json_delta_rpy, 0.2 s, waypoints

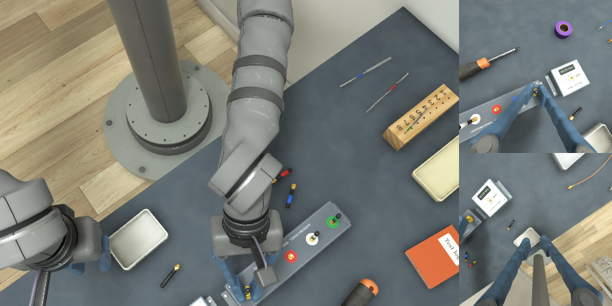R 620 -305 157, 0 0 -100, -34 -94 0, 22. L 764 -115 69, 46 -21 -86, -40 -92 1, 6. Camera 801 -167 821, -33 18 -93, 48 88 0

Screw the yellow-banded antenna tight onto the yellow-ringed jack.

{"right": {"position": {"x": 0.1, "y": -0.1, "z": -0.1}, "rotation": {"roll": -0.1, "pitch": 0.0, "yaw": 0.2}, "grip": 0.17}, "left": {"position": {"x": -0.3, "y": 0.3, "z": -0.4}, "rotation": {"roll": 6.4, "pitch": -4.3, "yaw": -32.5}, "grip": 0.00}}
